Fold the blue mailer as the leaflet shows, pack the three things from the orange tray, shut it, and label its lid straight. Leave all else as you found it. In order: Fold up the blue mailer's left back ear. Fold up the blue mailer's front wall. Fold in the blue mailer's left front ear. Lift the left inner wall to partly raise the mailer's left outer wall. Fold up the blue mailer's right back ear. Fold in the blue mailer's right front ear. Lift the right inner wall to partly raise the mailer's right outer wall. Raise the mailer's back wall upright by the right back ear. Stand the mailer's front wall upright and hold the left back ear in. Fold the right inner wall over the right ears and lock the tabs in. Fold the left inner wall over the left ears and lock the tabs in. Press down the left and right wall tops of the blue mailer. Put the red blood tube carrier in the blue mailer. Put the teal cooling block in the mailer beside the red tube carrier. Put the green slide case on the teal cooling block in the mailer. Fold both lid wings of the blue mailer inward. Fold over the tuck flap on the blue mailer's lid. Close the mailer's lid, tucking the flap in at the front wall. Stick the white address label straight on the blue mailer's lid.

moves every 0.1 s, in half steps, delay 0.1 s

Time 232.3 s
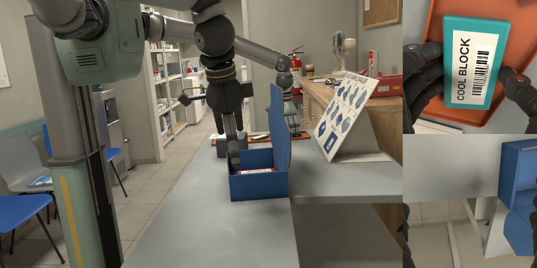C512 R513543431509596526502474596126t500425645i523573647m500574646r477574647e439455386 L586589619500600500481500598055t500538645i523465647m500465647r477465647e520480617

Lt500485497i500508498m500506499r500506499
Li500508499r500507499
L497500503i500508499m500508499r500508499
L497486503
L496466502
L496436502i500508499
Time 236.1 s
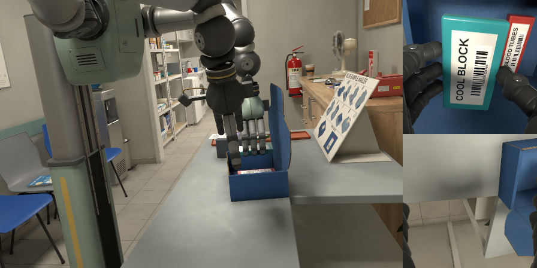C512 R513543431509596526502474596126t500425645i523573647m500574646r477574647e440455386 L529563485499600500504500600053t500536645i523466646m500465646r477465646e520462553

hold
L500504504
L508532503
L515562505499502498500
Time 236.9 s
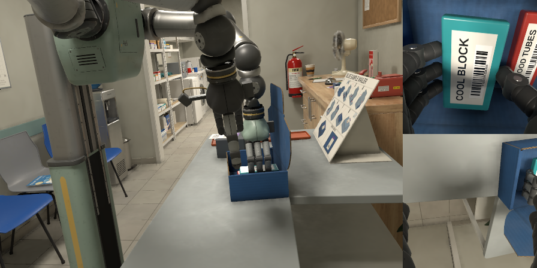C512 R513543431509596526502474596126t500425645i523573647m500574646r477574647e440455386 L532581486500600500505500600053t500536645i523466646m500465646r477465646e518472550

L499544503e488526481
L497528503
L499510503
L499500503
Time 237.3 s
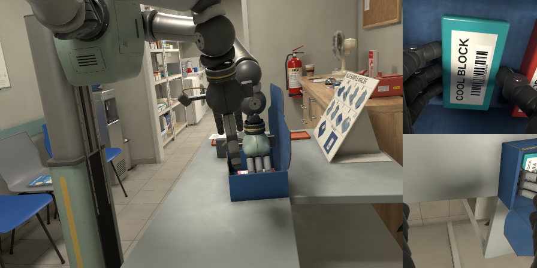C512 R513543431509596526502474596126t500425645i523573647m500574646r477574647e440455386 L532590486500600500505500600053t500536645i523466646m500465646r477465646e516479547

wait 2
Lt500490498i500506499m500505499r500506499
Lt500497500i500502500m500502500r500502500
Lt500501500i500499500m500499500r500499500
hold
Li500499500m500499500r500499500
Lt500501500i500498500m500499500r500499500
Lt500503500i500496500m500496500r500497500
Lt500506500i500492500m500493500r500494500
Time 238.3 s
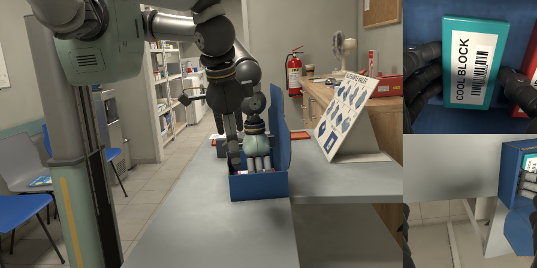C512 R513543431509596526502474596126t500425645i523573647m500574646r477574647e440455386 L532590486500600500505500600057t500538645i523464646m500464646r477463647e516479548

Li500492500m500492500r500495500
Li500492500m500493500r500497500
Lm500495500
Li500496501
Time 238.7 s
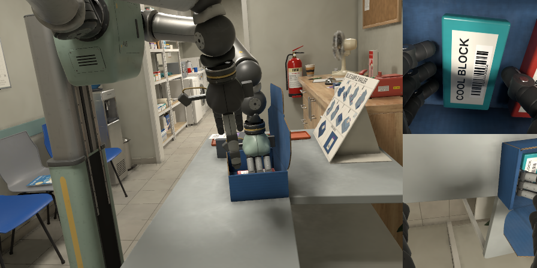C512 R513543431509596526502474596126t500425645i523573647m500574646r477574647e440455386 L532590486500600500505500600069t500543645i523457646m500456646r477458647e516479548

Li500498501
Lm500501500
L497494503i500499500m500503500
L494462502i500500501
L493426503i500502500
L493408503i500503500
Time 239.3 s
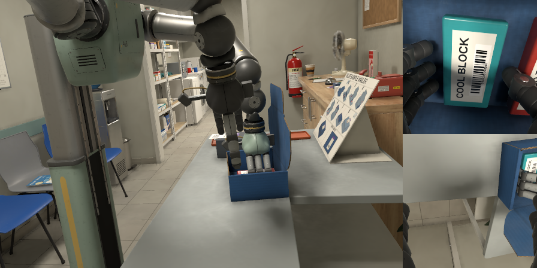C512 R513543431509596526502474596126t500425645i523573647m500574646r477574647e440455386 L532587486500600499505500600070t500544645i523455647m500457646r477458647e517477549

L490408507m500501500
L490412522500498500500e515444531
Re505500502 L491422545499494498500e521446550
L493450581498488494500e527464584
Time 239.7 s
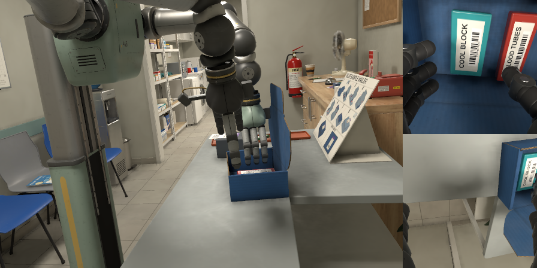C512 R513543431509596526502474596126t500425645i523573647m500574646r477574647e440455386 L530567487501600499504501600069t500544645i523457647m500457646r477458647e521464555

L494480613495484493500e529484616
L494496629494482492500
L493500627494484492500
L492500625494484492500
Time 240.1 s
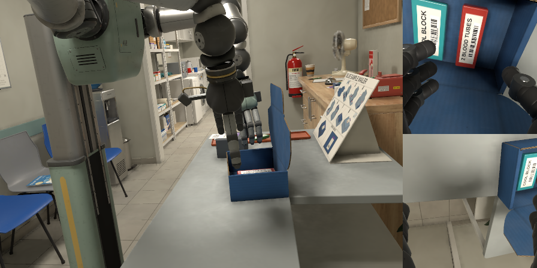C512 R513543431509596526502474596126t500425645i523573647m500574646r477574647e440455386 L529560509507600496493504600069t500544645i523458647m500458646r477458647e527459579

L496500623497482493500e490494621
Re505500502 L500502624498482494500e482492616
L503500620498484496500
L507500621499484498500
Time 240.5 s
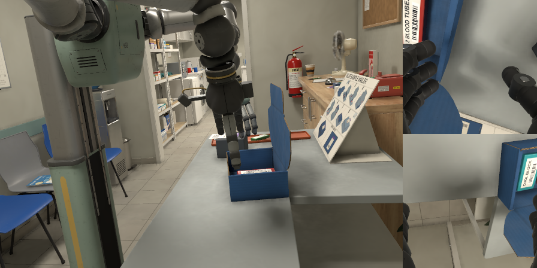C512 R512543431509596526502474596126t500425645i523573647m500574646r477574647e439456386 L529561536513599494481508598069t500544645i523458647m500458646r477458647e525458606

L509506620498484501500
L514506616499484503500e450500602
L518504610502484504500e451496584
L519504607502486506500e448502576
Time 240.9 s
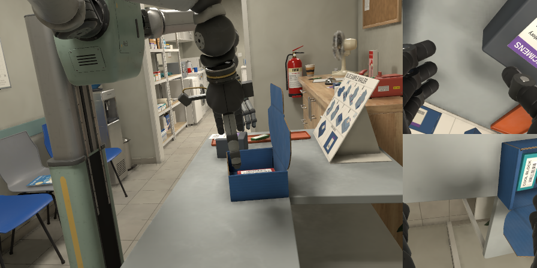C512 R513543431509596526502474596126t500425645i523573647m500574646r477574647e439455386 L532561562514599494469510595069t500544645i523458647m500458646r477458647e515458631

L523506610503486507500e448502567
L524508607501484508500e452502555
L527506606501484508500
L526508604504486509500
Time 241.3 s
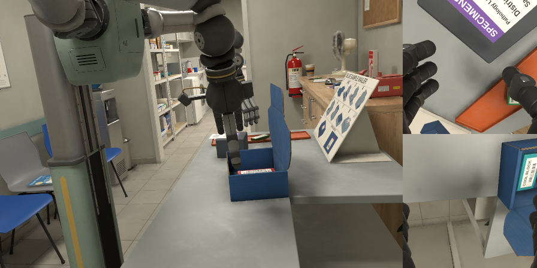C512 R513543431509596526502474596126t500425645i523573647m500574646r477574647e440455386 L537563585509599497458507590069t500544645i523458647m500458646r477458647e503458647

L527506606504484509500
L526506604504484509500
L526506598503486507500
L513504557502492504500e493494505
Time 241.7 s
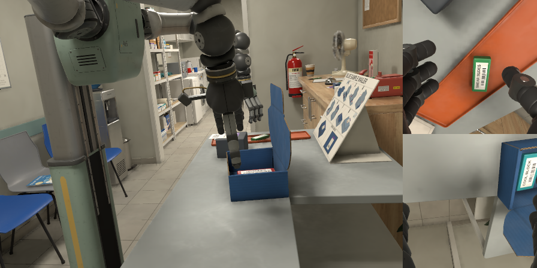C512 R513543431509596526502474596126t500425645i523573647m500574646r477574647e440455386 L543565608502600499447502585069t500544645i523458647m500458646r477458647e495460655

L502500521501498502500e502494499
hold
hold
hold
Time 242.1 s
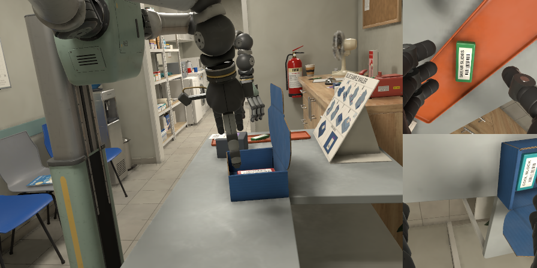C512 R513543431509596526502474596126t500425645i523573647m500574646r477574647e440455386 L545565615500600500445500583069t500544645i523458647m500458646r477458647e494459656

hold
L500498500
L502500499
hold
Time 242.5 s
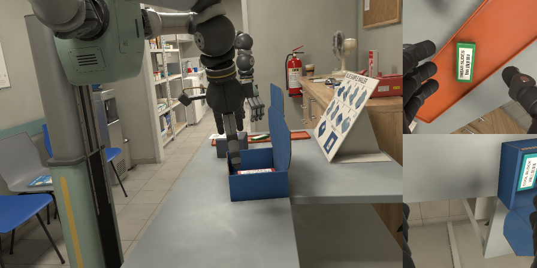C512 R513543431509596526502474596126t500425645i523573647m500574646r477574647e440455386 L545565615500600500445500583069t500544645i523458647m500458646r477458647e494459656

hold
hold
L516530513t500496500i500503500m500504500r500504500
L534562525t500493500i500507500m500507500r500507500
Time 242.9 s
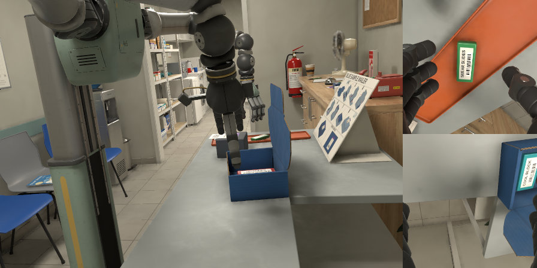C512 R513543431509596526502474596126t500425645i523573647m500574646r477574647e440455386 L546566615501600500445500583068t500544645i523458647m500458646r477458647e494459656

L534574525t500490500i500510500m500510500r500510500
L527568519500498500500t500494500i500506500m500505500r500505500
L513558510t500495500i500505500m500505500r500505500
L502550504t500495500i500504500m500504500r500504500
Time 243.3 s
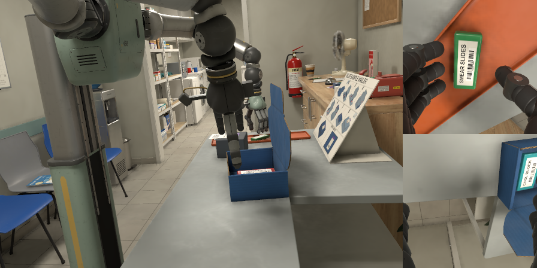C512 R513543431509596526502474596126t500425645i523573647m500574646r477574647e440455386 L553582620499600500444500583052t500536645i523466647m500466646r477466647e500465650

L497538499t500492499i500505499e516512482
L497524499t500499500i500502500m500501500r500501500e513506486
L498512501t500497500i500502500m500502500r500502500e506508493
Lt500501500i500499500m500501500r500501500
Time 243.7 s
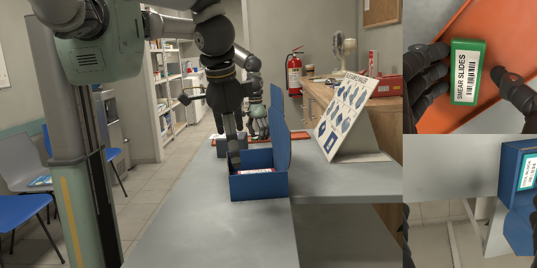C512 R513543431509596526502474596126t500425645i523573647m500574646r477574647e440455386 L554589620500600500444500583044t500531645i523471646m500469646r477470647e503469647

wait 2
L498498501t500497500i500503500m500503500r500504500
L499496498t500496500i500504500m500505500r500505500
Lt500496500r500505500
Lt500496500i500504500m500505500r500505500
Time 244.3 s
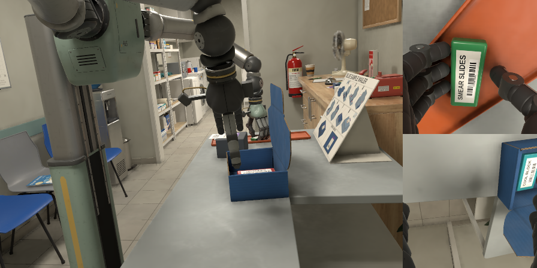C512 R513543431509596526502474596126t500425645i523573647m500574646r477574647e440455386 L554589620500600500444500583040t500530645i523473646m500472646r477473647e503469647

Lt500496500i500504500m500505500r500505500
Lt500496500i500504500m500505500r500505500
Lt500501500i500504500m500505500r500505500
Lt500499500i500499500m500499500r500501500
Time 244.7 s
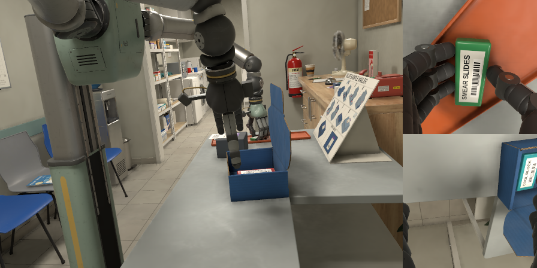C512 R513543431509596526502474596126t500425645i523573647m500574646r477574647e440455386 L554589619500600500444500583032t500527645i523477646m500477647r477478647e503469647

Lt500494499i500501500m500501500r500502499
Lt500488497i500503499m500503499r500504498
L498496501t500486496i500506498m500506498r500506498
L498482501m500507498
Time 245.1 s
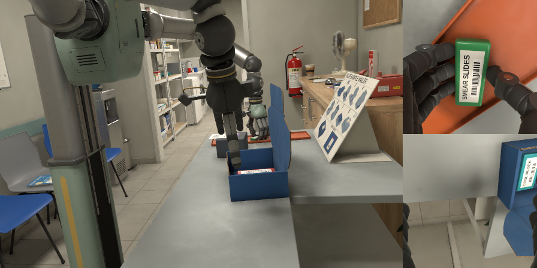C512 R513543431509596526502474596126t500425645i523573647m500574646r477574647e440455386 L554589619500600500444500583030t500525645i523477646m500477647r477478647e503469647

L498462501i500507498m500508498r500508498
L497436499
L497414499
L494404492500502500500m500507498
